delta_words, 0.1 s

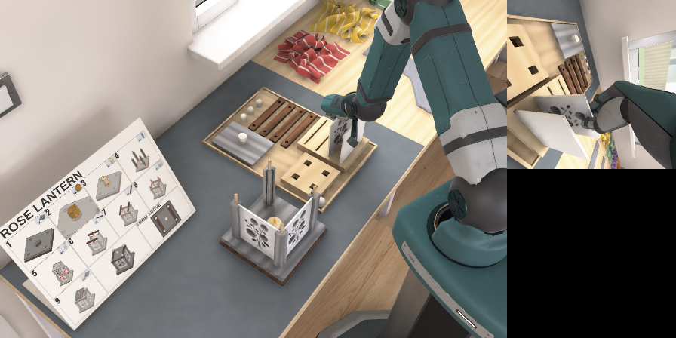R 231 1052 1049, 35 83 43, -79 2 61, 0, tips 15 40 124, 24 54 126, 6 55 125. Base. Camera 1197, -1 77 64, 100 1 0

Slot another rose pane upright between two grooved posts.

R left 25 up 32 near 4 ccw 2t501506498i499496499m500498499
